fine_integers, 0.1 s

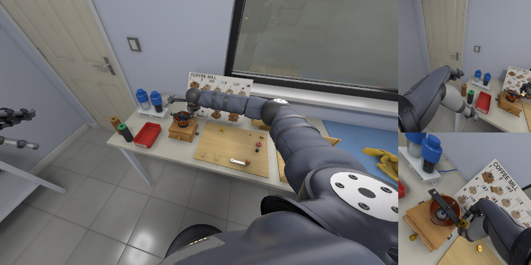R 671 -227 158, 0 1 -100, 94 -34 0, 11, tips 14 29 125, 15 65 126, 7 45 70, -10 42 61, -22 41 56. L 542 296 401, 28 -70 -65, -95 -12 -28, 96, tips 15 12 123, 21 -106 124, 4 -106 125, -13 -107 122, -28 -104 102. Base. Head -24 49. Camera 122 -32 672, 60 -27 -75, -41 -91 0
67056,-22693,15845,-25693,-18001,-86,1136,1404,2871,12479,1507,6529,12570,657,4485,6955,-975,4217,6135,-2198,4094,5565,54192,29579,40107,18356,-18315,10932,9600,1502,1196,12309,2112,-10563,12425,397,-10616,12531,-1256,-10692,12153,-2815,-10436,10223,0,0,0,-4176,8534

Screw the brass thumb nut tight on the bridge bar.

67028,-22682,15864,-25698,-17991,-82,1670,1299,2523,12474,1658,6929,12566,653,4480,6959,-975,4214,6141,-2157,4098,5490,54164,29576,40121,18356,-18317,10936,9600,1501,1195,12310,2112,-10563,12425,397,-10616,12531,-1257,-10692,12153,-2815,-10435,10223,7,-1,-1,-4169,8534
